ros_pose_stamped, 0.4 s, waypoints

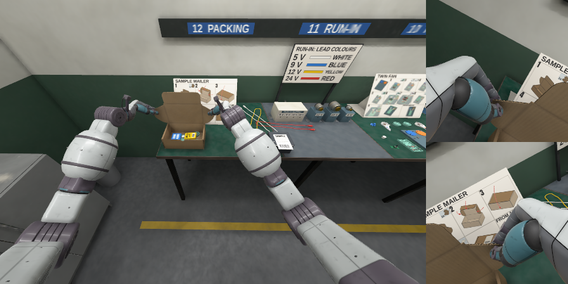R 877 9 185, 47 67 -58, 81 -58 0, 0, tips 21 48 153, 27 64 155, 9 54 80. L 886 333 182, 46 -67 -58, -82 -57 1, 0, tips 20 -50 153, 25 -67 156, 9 -55 79. Base. Head 0 46. Camera 195 0 646, 69 0 -72, 0 -100 0
right_pose: {position: {x: 0.8767, y: 0.0088, z: 0.1846}, orientation: {x: -0.790, y: -0.406, z: -0.408, w: 0.212}}
right_gripper: {position: 0.0000}
right_thumb: {thumb_x: 0.0213, thumb_y: 0.0476, thumb_z: 0.1533}
right_index: {index_x: 0.0266, index_y: 0.0644, index_z: 0.1552}
right_middle: {middle_x: 0.0087, middle_y: 0.0540, middle_z: 0.0804}
left_pose: {position: {x: 0.8862, y: 0.3335, z: 0.1816}, orientation: {x: 0.789, y: -0.408, z: 0.404, w: 0.216}}
left_gripper: {position: 0.0000}
left_thumb: {thumb_x: 0.0200, thumb_y: -0.0499, thumb_z: 0.1527}
left_index: {index_x: 0.0247, index_y: -0.0670, index_z: 0.1556}
left_middle: {middle_x: 0.0088, middle_y: -0.0547, middle_z: 0.0792}
base: {forward: 0.0000, left: 0.0000, turn_left: 0.000}
head: {pan: 0.002, tilt: 0.802}

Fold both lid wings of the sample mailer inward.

right_pose: {position: {x: 0.8569, y: 0.0281, z: 0.1848}, orientation: {x: -0.841, y: -0.282, z: -0.439, w: 0.145}}
right_thumb: {thumb_x: 0.0227, thumb_y: 0.0646, thumb_z: 0.1473}
right_index: {index_x: 0.0282, index_y: 0.0478, index_z: 0.1492}
right_middle: {middle_x: 0.0087, middle_y: 0.0550, middle_z: 0.0788}
left_pose: {position: {x: 0.8658, y: 0.3153, z: 0.1810}, orientation: {x: 0.841, y: -0.289, z: 0.433, w: 0.150}}
left_thumb: {thumb_x: 0.0236, thumb_y: -0.0658, thumb_z: 0.1475}
left_index: {index_x: 0.0279, index_y: -0.0488, index_z: 0.1485}
left_middle: {middle_x: 0.0088, middle_y: -0.0549, middle_z: 0.0789}
base: {forward: 0.0000, left: -0.0001, turn_left: 0.000}
